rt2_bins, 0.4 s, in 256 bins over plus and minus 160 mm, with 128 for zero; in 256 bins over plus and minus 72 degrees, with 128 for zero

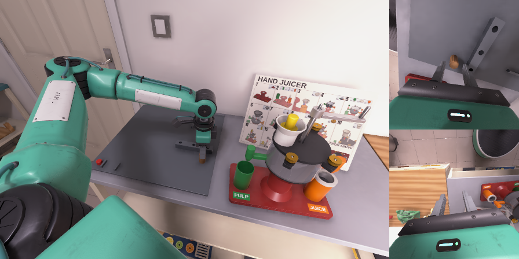R 545 -390 361, 0 0 -100, -50 87 0, 43. L 511 296 71, 0 0 -100, 85 53 0, 43. Base. Head 36 40. Camera 123 50 564, 62 45 -64, 59 -81 0

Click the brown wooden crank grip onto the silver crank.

0 128 128 128 128 128 128 156 128 128 108 128 128 128 155 128 128 128 128 128
